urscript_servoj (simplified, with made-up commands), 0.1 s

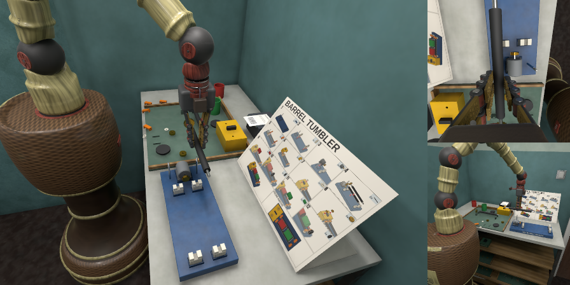R joints 33 14 28 90 0 48 50, 513 -311 173, 0 0 -100, -99 -11 0, 19. Torso joints 267. Base. Camera 448 -859 604, 17 77 -62, 98 -18 4
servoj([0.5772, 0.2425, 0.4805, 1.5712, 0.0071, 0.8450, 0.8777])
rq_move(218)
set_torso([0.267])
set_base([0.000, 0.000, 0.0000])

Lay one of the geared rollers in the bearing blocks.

servoj([0.6496, 0.3181, 0.4533, 1.4826, -0.0050, 0.8803, 0.8044])
rq_move(236)
